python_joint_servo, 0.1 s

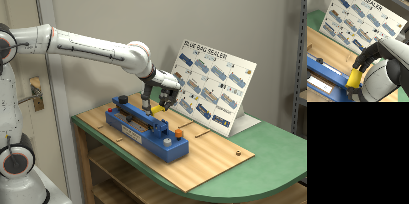R joints 16 -3 115 21 46 -49, 588 -34 174, -1 19 -98, 100 7 0, 51, tips 21 30 176, 34 102 178, 9 102 178, -14 61 79, -31 60 72. Torso joints 457. Base. Camera -321 -1293 960, 52 73 -44, 80 -60 -5
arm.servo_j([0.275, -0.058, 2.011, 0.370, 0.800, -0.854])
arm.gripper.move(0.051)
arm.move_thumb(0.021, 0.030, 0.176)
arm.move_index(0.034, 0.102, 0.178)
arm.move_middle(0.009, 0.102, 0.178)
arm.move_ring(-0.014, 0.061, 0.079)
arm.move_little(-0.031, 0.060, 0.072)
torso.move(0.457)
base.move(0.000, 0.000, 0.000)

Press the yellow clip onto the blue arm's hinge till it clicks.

arm.servo_j([0.308, -0.051, 2.028, 0.361, 0.762, -0.824])
arm.gripper.move(0.036)
arm.move_thumb(0.023, 0.044, 0.174)
arm.move_index(0.033, 0.095, 0.176)
arm.move_middle(0.009, 0.094, 0.176)
